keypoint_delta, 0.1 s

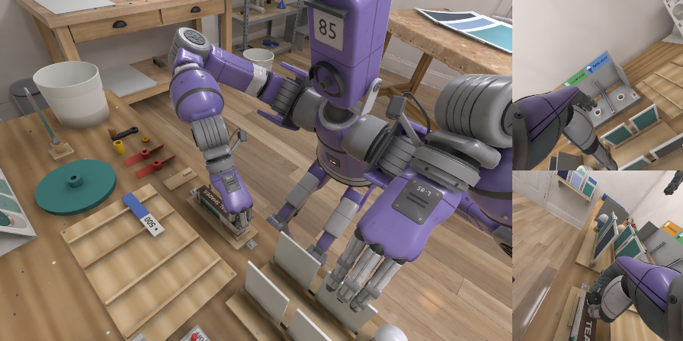R -7 567 401, 0 100 1, 54 1 -84, 20, tips 14 26 124, 24 62 125, 6 62 125, -10 43 55. L 163 333 179, 0 100 0, 69 0 72, 96, tips 15 12 123, 21 -106 124, 4 -106 125, -13 -107 122. Base. Camera 632, 5 71 71, 100 -7 0

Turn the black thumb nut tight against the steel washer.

R499499500490500497510500502t500499500i500501500m500501500r500500500 L500500500 B500500500
